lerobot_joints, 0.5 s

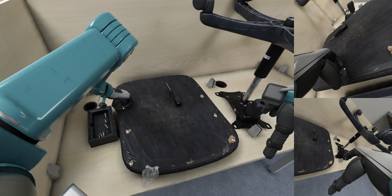R joints 116 33 -85 128 -106 96 -86, 426 -85 345, 0 0 -100, 100 0 0, 96, tips 15 -12 123, 21 106 124, 4 106 125. L joints 109 2 140 93 118 62 44, 506 389 65, 1 0 -100, -90 43 -1, 6, tips 18 -32 106, 18 -61 107, 7 -44 72. Torso joints 286. Camera 147 42 596, 62 37 -69, 51 -86 0
{"right_j1.pos": 115.8, "right_j2.pos": 32.6, "right_j3.pos": -84.6, "right_j4.pos": 128.0, "right_j5.pos": -106.1, "right_j6.pos": 95.9, "right_j7.pos": -86.2, "right_grip.pos": 100, "right_thumb_x.pos": 15.0, "right_thumb_y.pos": -12.0, "right_thumb_z.pos": 123.1, "right_index_x.pos": 21.2, "right_index_y.pos": 105.6, "right_index_z.pos": 124.3, "right_middle_x.pos": 4.0, "right_middle_y.pos": 106.3, "right_middle_z.pos": 125.3, "left_j1.pos": 108.6, "left_j2.pos": 1.7, "left_j3.pos": 139.6, "left_j4.pos": 93.2, "left_j5.pos": 117.9, "left_j6.pos": 62.1, "left_j7.pos": 43.8, "left_grip.pos": 6, "left_thumb_x.pos": 18.4, "left_thumb_y.pos": -32.0, "left_thumb_z.pos": 106.1, "left_index_x.pos": 18.3, "left_index_y.pos": -61.3, "left_index_z.pos": 107.3, "left_middle_x.pos": 6.6, "left_middle_y.pos": -43.7, "left_middle_z.pos": 72.2, "t1.pos": 286.0}

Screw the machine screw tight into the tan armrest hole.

{"right_j1.pos": 115.8, "right_j2.pos": 32.4, "right_j3.pos": -84.6, "right_j4.pos": 127.9, "right_j5.pos": -106.1, "right_j6.pos": 95.9, "right_j7.pos": -86.2, "right_grip.pos": 100, "right_thumb_x.pos": 15.0, "right_thumb_y.pos": -12.0, "right_thumb_z.pos": 123.1, "right_index_x.pos": 21.2, "right_index_y.pos": 105.6, "right_index_z.pos": 124.3, "right_middle_x.pos": 4.0, "right_middle_y.pos": 106.3, "right_middle_z.pos": 125.3, "left_j1.pos": 112.7, "left_j2.pos": -11.4, "left_j3.pos": 146.8, "left_j4.pos": 106.8, "left_j5.pos": 158.4, "left_j6.pos": 33.2, "left_j7.pos": 62.7, "left_grip.pos": 0, "left_thumb_x.pos": 17.9, "left_thumb_y.pos": -37.2, "left_thumb_z.pos": 107.2, "left_index_x.pos": 19.0, "left_index_y.pos": -57.2, "left_index_z.pos": 108.2, "left_middle_x.pos": 6.6, "left_middle_y.pos": -43.7, "left_middle_z.pos": 74.3, "t1.pos": 286.0}
